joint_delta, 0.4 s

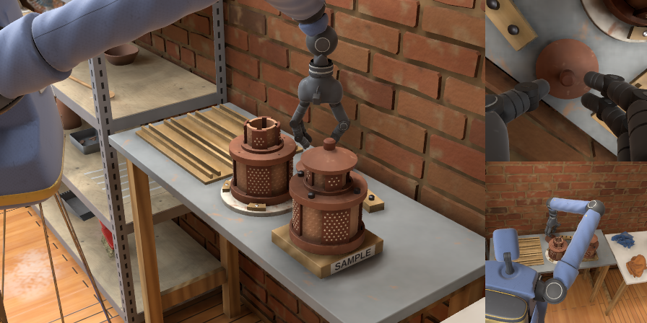R joints 117 17 -127 95 -60 24 13, 819 -60 87, 0 0 -100, -89 46 0, 42, tips 0 -33 176, 15 31 178, -15 31 178. Torso joints 606. Base. Camera 331 -1576 826, 16 88 -45, 98 -20 -3

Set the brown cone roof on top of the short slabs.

R495502500501503494500501t500500500i500500500m500500500 B500500500
